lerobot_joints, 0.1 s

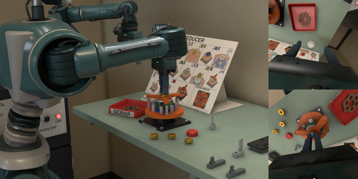R joints 96 5 -94 79 -84 87 -106, 464 48 125, 1 0 -100, -1 100 0, 11. L joints 112 63 -102 104 -79 94 -120, 442 319 191, 1 0 -100, -34 94 0, 80. Torso joints 391. Base. Camera -191 -1375 554, 34 90 -26, 93 -36 -4
{"right_j1.pos": 95.6, "right_j2.pos": 4.7, "right_j3.pos": -94.2, "right_j4.pos": 79.0, "right_j5.pos": -84.3, "right_j6.pos": 87.2, "right_j7.pos": -106.5, "right_grip.pos": 10, "left_j1.pos": 111.5, "left_j2.pos": 63.1, "left_j3.pos": -101.8, "left_j4.pos": 103.7, "left_j5.pos": -79.3, "left_j6.pos": 94.4, "left_j7.pos": -119.9, "left_grip.pos": 72, "t1.pos": 390.7, "forward.pos": 0.0, "left.pos": 0.0, "turn_left.pos": 0.0}

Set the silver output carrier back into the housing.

{"right_j1.pos": 95.0, "right_j2.pos": 4.6, "right_j3.pos": -94.6, "right_j4.pos": 79.0, "right_j5.pos": -84.9, "right_j6.pos": 86.6, "right_j7.pos": -106.4, "right_grip.pos": 0, "left_j1.pos": 111.5, "left_j2.pos": 63.1, "left_j3.pos": -101.8, "left_j4.pos": 103.8, "left_j5.pos": -79.3, "left_j6.pos": 94.4, "left_j7.pos": -119.8, "left_grip.pos": 72, "t1.pos": 390.8, "forward.pos": 0.1, "left.pos": 0.0, "turn_left.pos": 0.0}
